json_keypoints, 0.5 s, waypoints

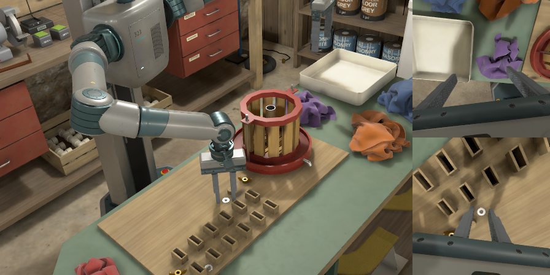R 615 -341 24, 0 0 -100, -83 -56 0, 36. L 666 339 257, 0 0 -100, 0 -100 0, 128. Base. Camera 1143 -1193 967, -46 68 -58, 86 51 -9
{"right": {"points": [615.3, -341.2, 144.2, 638.5, -325.5, 24.2, 592.2, -356.5, 24.2]}, "left": {"points": [666.4, 339.4, 377.0, 666.2, 265.4, 257.1, 666.1, 413.4, 257.0]}, "base": [0.0, 0.0, 0.000]}

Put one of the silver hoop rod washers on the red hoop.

{"right": {"points": [615.2, -341.4, 144.0, 623.7, -335.7, 24.1, 607.1, -346.8, 24.0]}, "left": {"points": [666.3, 339.8, 377.1, 666.1, 265.6, 257.2, 666.0, 413.6, 257.0]}}
